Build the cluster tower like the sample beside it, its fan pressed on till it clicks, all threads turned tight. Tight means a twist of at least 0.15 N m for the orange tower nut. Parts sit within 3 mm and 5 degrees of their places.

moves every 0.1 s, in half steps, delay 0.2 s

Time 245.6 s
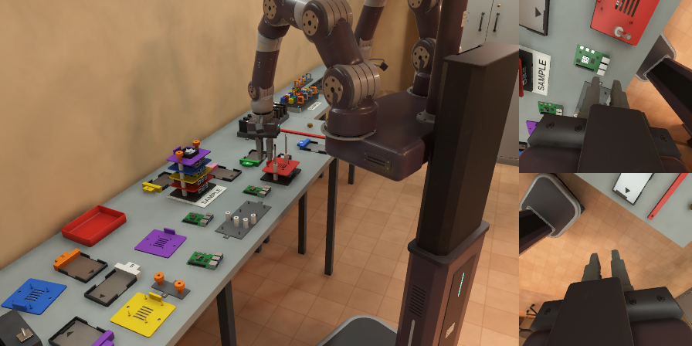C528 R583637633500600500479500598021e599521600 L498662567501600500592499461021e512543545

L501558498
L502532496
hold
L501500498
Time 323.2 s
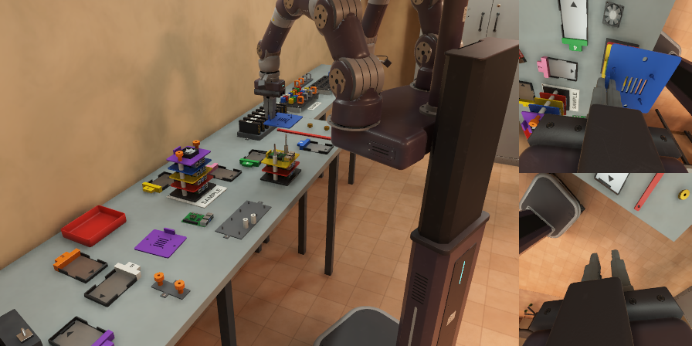C528 R589638645500600500480500598021e605520612 L504635606499600500589500454004e528534558

L497532496
L496564495
L497566496
L499542497
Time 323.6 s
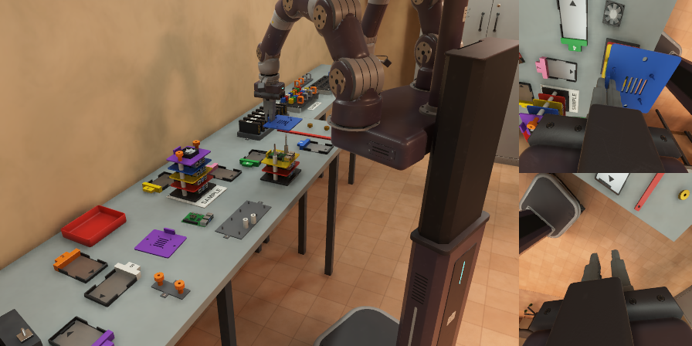C528 R589637644500600500480500598021e605520612 L503642606500600500589500454004e526538560

L500520496
hold
hold
hold
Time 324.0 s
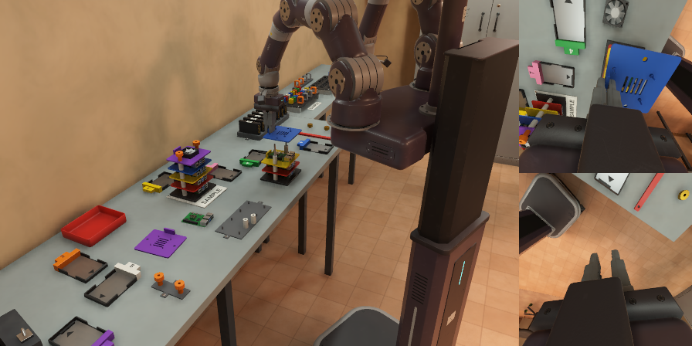C528 R589637644500600500480500598021e605520612 L503648606500600500589500454004e525542561

L492504477
L484508462
L487504468
hold
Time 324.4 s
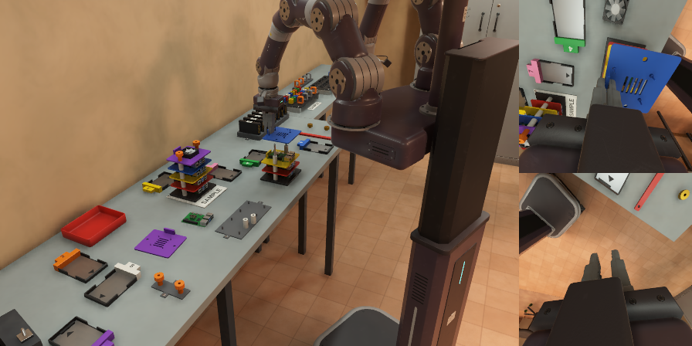C528 R589638645500600500480500598021e605520612 L501649602500600500589500454004e524541560

L500498496
hold
hold
L501502498
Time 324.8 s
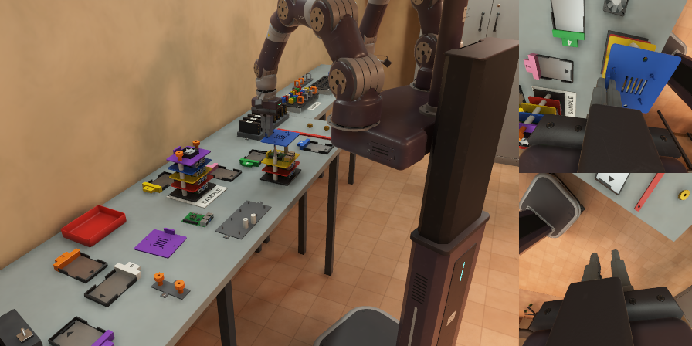C528 R589637644500600500480500598021e605520612 L501649601500600500589500454004e524541559

L500506496
L500510496
L499510497
L501510498
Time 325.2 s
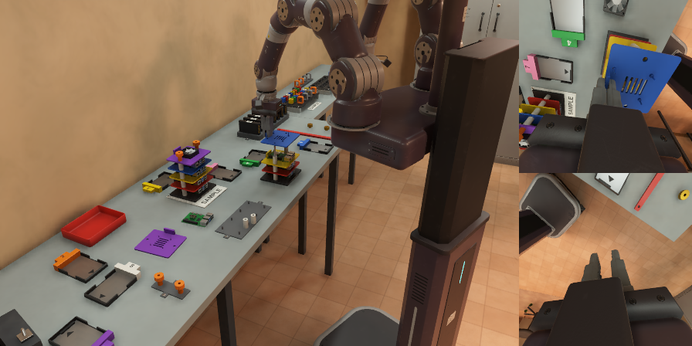C528 R589637644500600500480500598021e605520612 L501651601500600500589500454004e524542560

L501510498
hold
L501494498
hold
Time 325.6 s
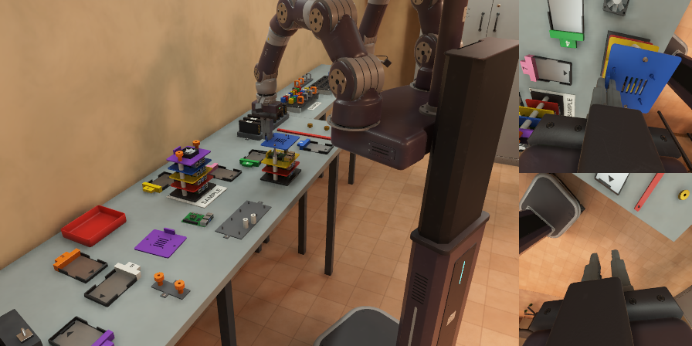C528 R589637644500600500480500598021e605520612 L501653601500600500589500454004e523543560

hold
hold
L499498497
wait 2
L504498497
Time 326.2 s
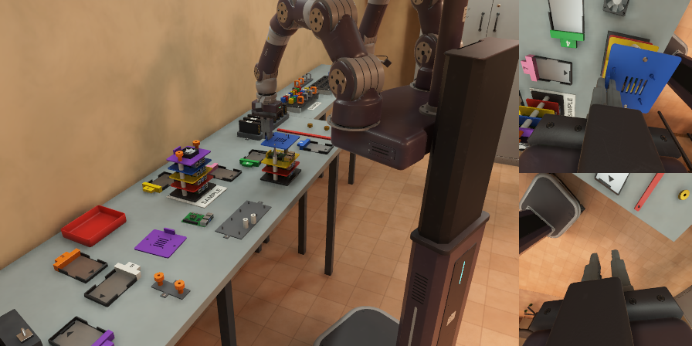C528 R589637644500600500480500598021e605520612 L501652601500600500589500454004e523543560

L501498498501498498500
L497498496
L497500496500498500500
L502500496500500500500
L504500497500502500500
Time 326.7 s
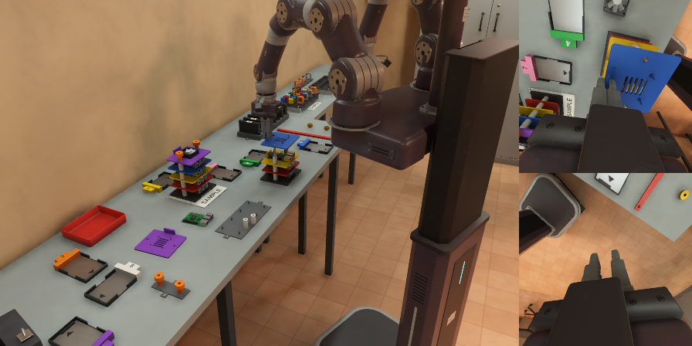C528 R589637644500600500480500598021e605520612 L501652601500600500589500455004e523543560

L503498499500504500500
hold
L500500496502500501500
L500500496502498501500
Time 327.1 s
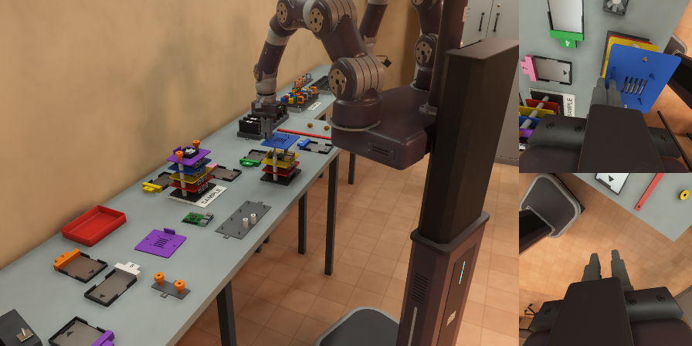C528 R589637644500600500480500598021e605520612 L501652601500600500589500454004e523543560

L500504496500498500500
hold
L501504498
hold
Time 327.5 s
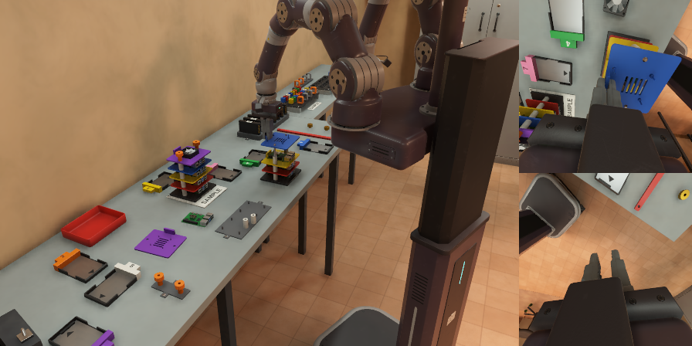C528 R589637644500600500480500598021e605520612 L501652601501600501589500454004e523543560

L501498498500500500500
hold
L500498496499500502500
hold
hold
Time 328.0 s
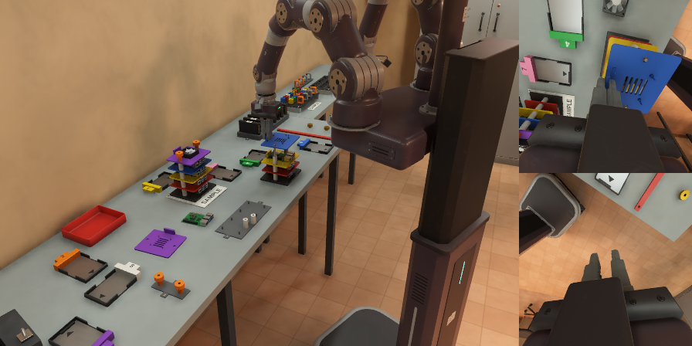C528 R589638644500600500480500598021e605520612 L501652601501600501589499454004e523543560

hold
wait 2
L501496498499500502500
L501498498
L501502498
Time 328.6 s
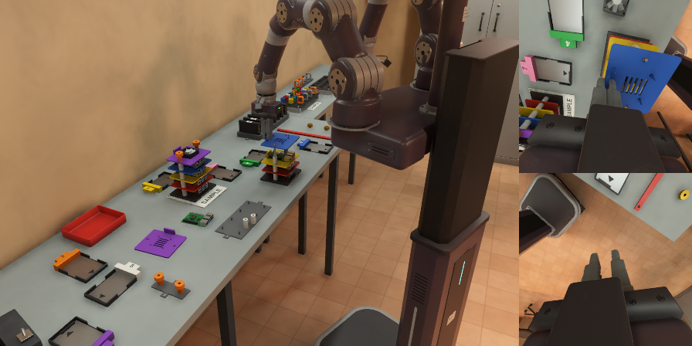C528 R589637644500600500480500598021e605520612 L501652601500600501589500454004e523543560

L499504497
hold
hold
hold
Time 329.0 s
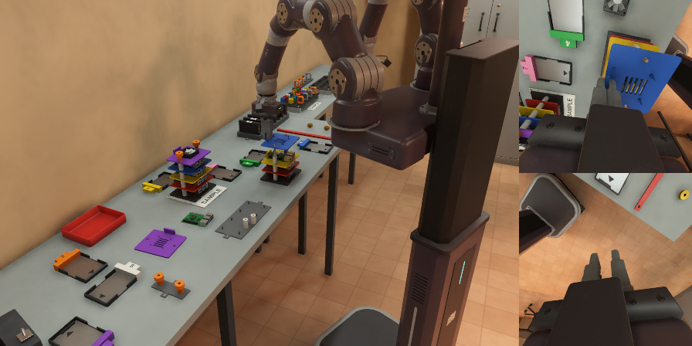C528 R589637644500600500480500598021e605520612 L501653601499600500589501454004e523543560

L502528496
L502554496
L501546498
L501518498
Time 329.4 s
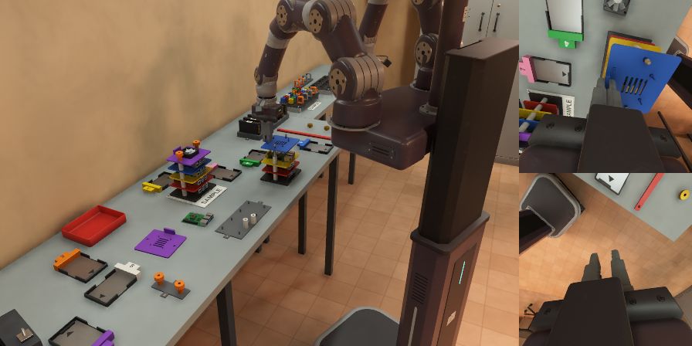C528 R589637644500600500480500598021e605520612 L501659601499600500589500454004e522548562

hold
hold
hold
hold
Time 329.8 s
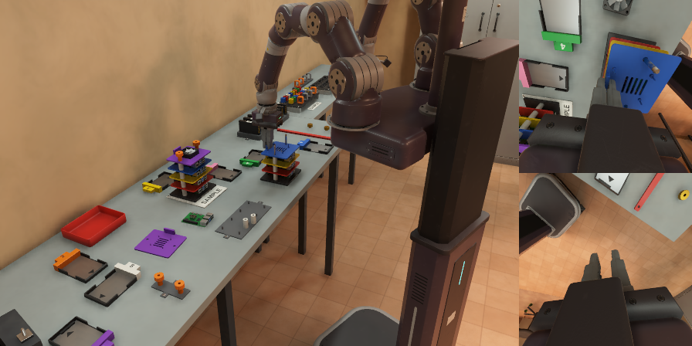C528 R589637644500600500480500598021e605520612 L501661601499600500589501454004e522549562

L502498496500500500516
hold
L501498498
hold
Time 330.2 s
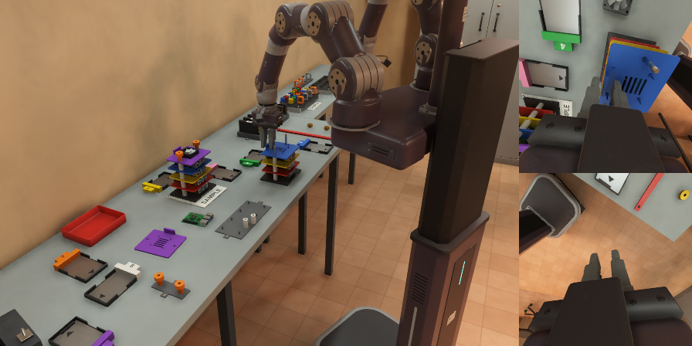C528 R589637644500600500480500598021e605520612 L501661601499600500589501454020e522549562

L499482497
L499452497
L497420489501494498500
L495402475502482496500
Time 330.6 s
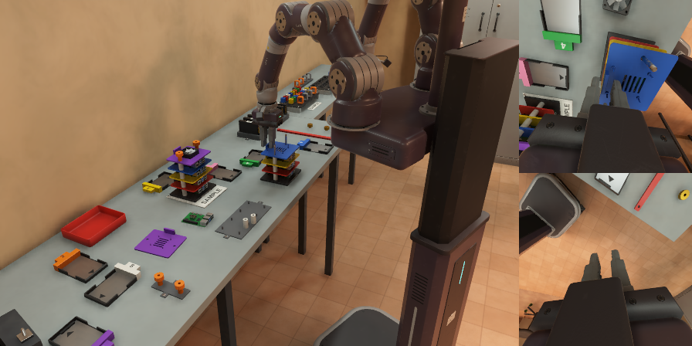C528 R589638644500600500480500598021e605520612 L501657601499600500589501454020e523546561

L487424448501458494500
L480476414501432489500
L474520391499414486500
L473536386497410485500
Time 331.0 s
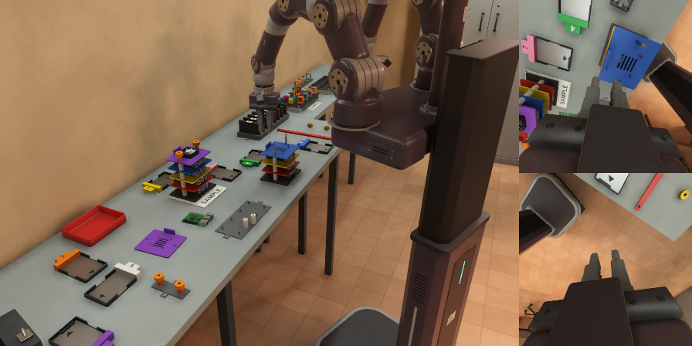C528 R589637644500600500480500598021e605520612 L499643591503600502598498481020e522533552

L473540386495408484500
L476540388493410483500
L476538388491410484500
L474538387488410484500
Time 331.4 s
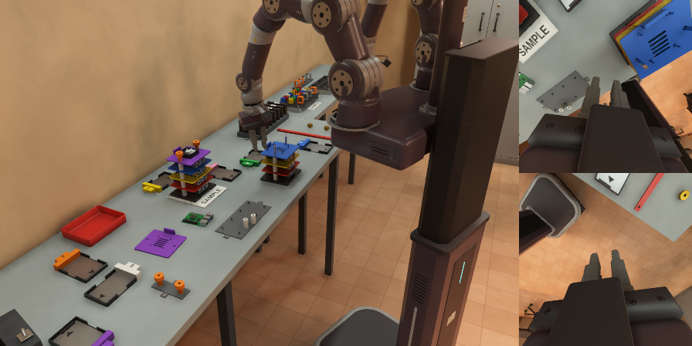C528 R589637644500600500480500598021e605520612 L493652568513599505589486544020e512535541

L474540387486410484500
L474540387485412481500
L474540387484412480500
L473540388479412480500
